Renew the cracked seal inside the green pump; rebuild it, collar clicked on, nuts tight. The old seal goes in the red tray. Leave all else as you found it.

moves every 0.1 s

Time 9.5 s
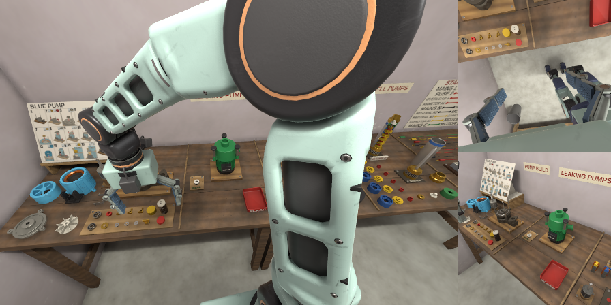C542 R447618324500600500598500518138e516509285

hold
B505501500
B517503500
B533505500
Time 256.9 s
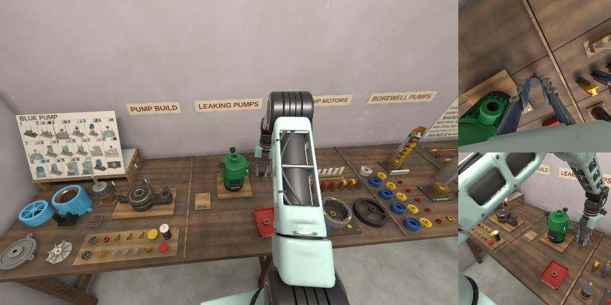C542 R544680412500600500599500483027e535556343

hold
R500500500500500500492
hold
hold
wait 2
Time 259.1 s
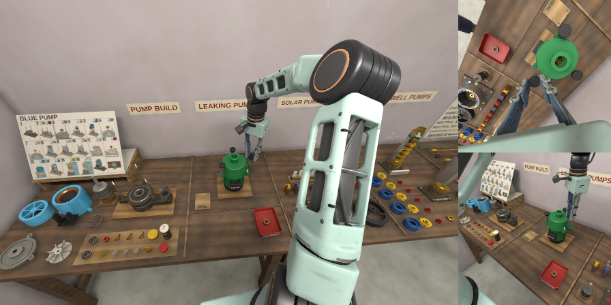C542 R526637398501600501412500548026e549530322

R491503493499447501500
R495506497499451501500
R498505499500470500500
R500502499500490500500
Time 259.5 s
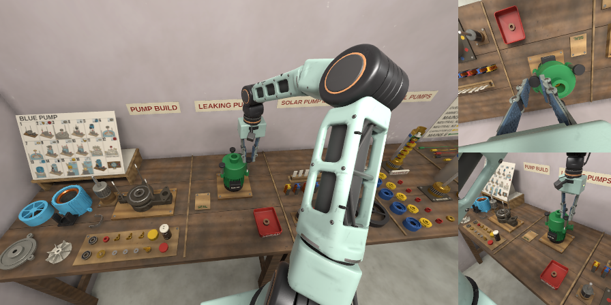C542 R524639396500600500401500484026e554532322

hold
R500500500500500500500
hold
R499502500
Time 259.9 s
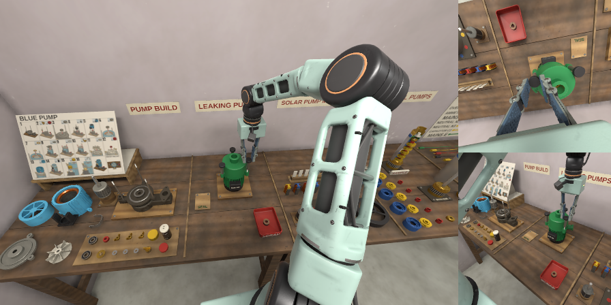C542 R524639396500600500402500483026e554532322

R500503500
R500505500
R500505500
R500504500
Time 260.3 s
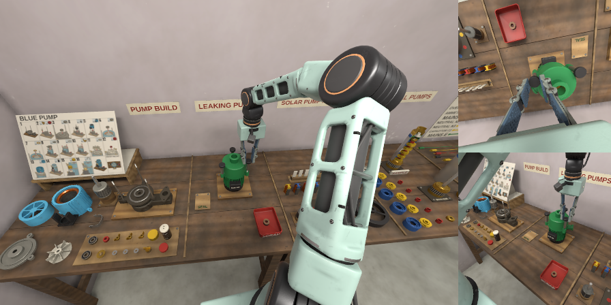C542 R524641396500600500401500483026e554533323

R500504500
R500505500
R500505500
R500504500
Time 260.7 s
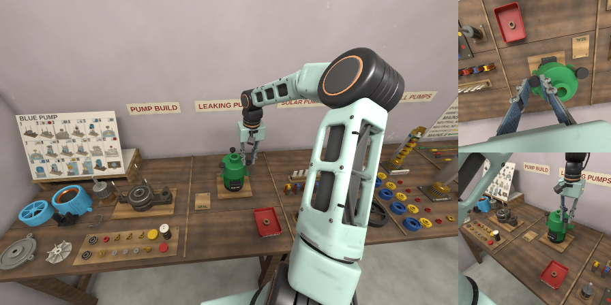C542 R524643396500600500401500483026e554534324

R500504500
hold
hold
R500502499500524500500
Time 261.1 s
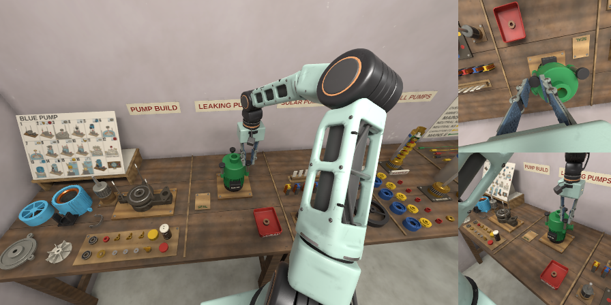C542 R523643396500600500402500483026e554534324

R501502499500548500500e490495498
R500502499500557500500
R500502499500558500500
R500502499500557500500
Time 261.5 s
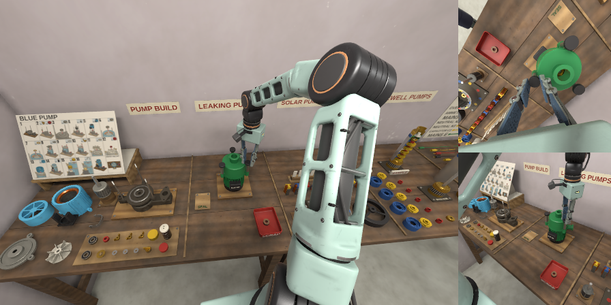C542 R523643396500600500418500557026e548531323

R500502500500558500500
R500502500500558500500
R500502500500557499500
R500502500500557499500
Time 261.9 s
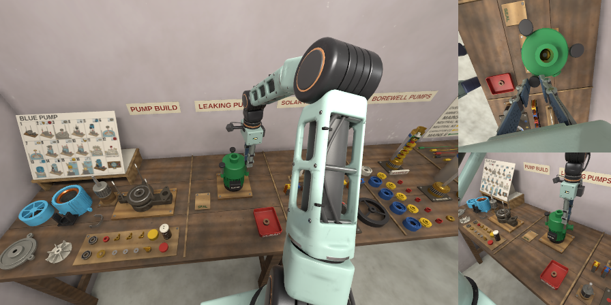C542 R523643396500600500490500600026e541529323

R500502500500558500500
R500502500500558500500
R500502500500557499500
R500502500500557499500
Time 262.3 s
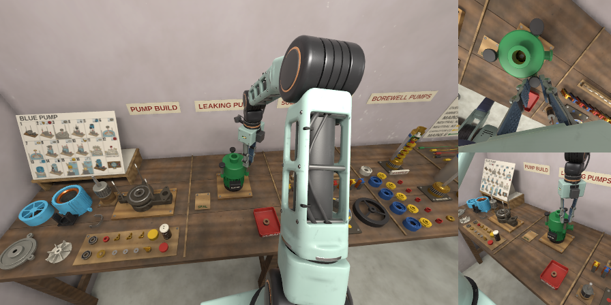C542 R523643396499600500561500579026e534527322

R500502500500558499500
R500502500500558499500
R500502500500558499500
R500502500500558499500
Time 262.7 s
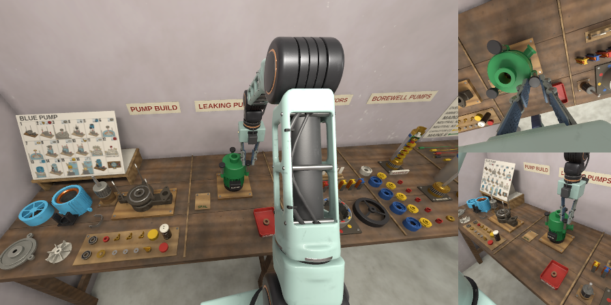C542 R523643396499600500600501494026e527527321

R501502500500558499500
R501502500500558499500
R501502500500558499500
R501502500500558499500
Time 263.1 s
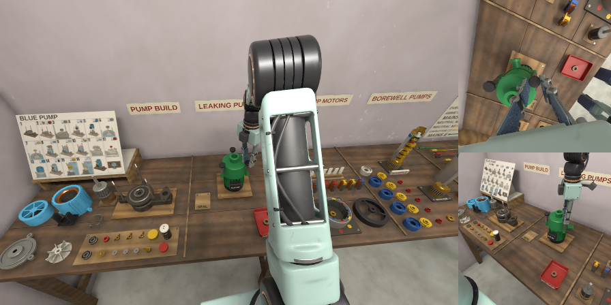C542 R523643396499600500568501427026e520527321

R501502500499557499500
R501502500499557499500
R501502500500557499500
R501502500500558499500
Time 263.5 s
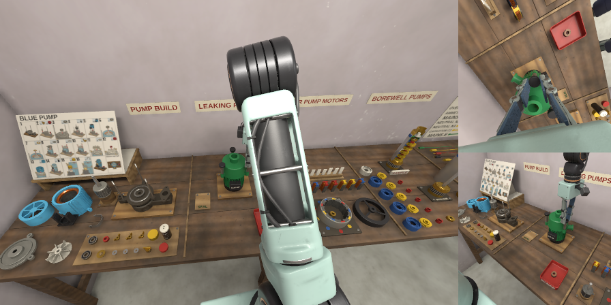C542 R523643396500600501478500402026e513528321

R501502500500558500500
R501502500500557500500
R501502500499557499500
R501502499499558499500
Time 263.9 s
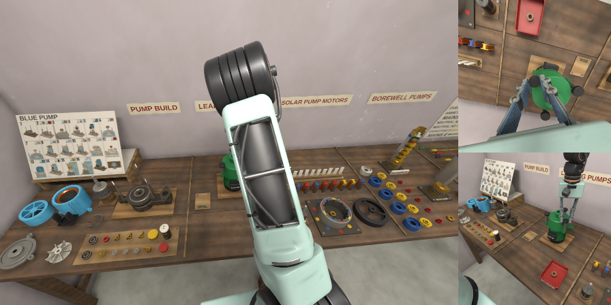C542 R523643396499600501417500444026e505531321

R501502499500555500500
R501502499500533500500
R500502499499512499511
hold
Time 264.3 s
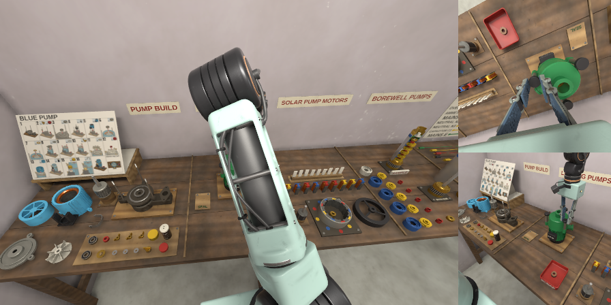C542 R523644396500600500400500503029e500533321

R500501500500500500500
hold
R501500500500496500500
R500501500500476500500
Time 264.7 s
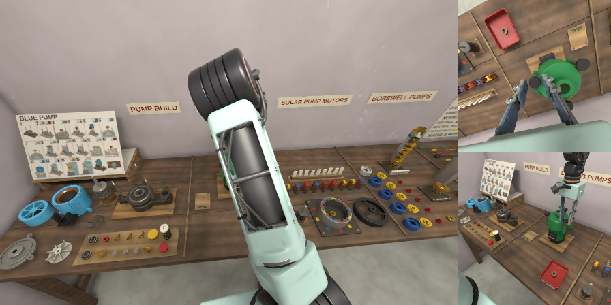C542 R523644396500600500400500502038e501533321

R500500500500455500500
R500499500500445500500
R500499501500444500500
R500500500500443501500
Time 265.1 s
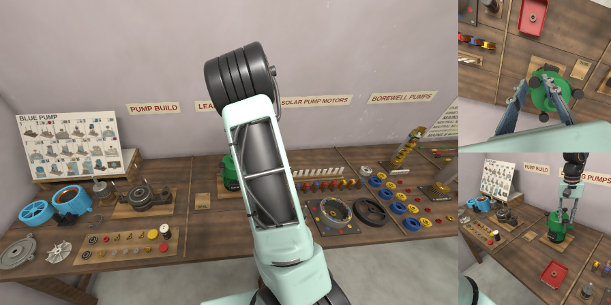C542 R523644396501600500427501432038e507530321

R500500500500443501500
R500500500500443500500
R500500500500444500500
R500500500499443500500
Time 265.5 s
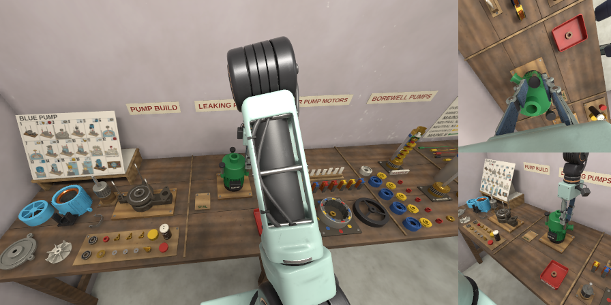C542 R523644396500600500505500400038e515528321

R500500500499443500500
R500500501500442500500
R500500500500444501500
R500500499500443501500
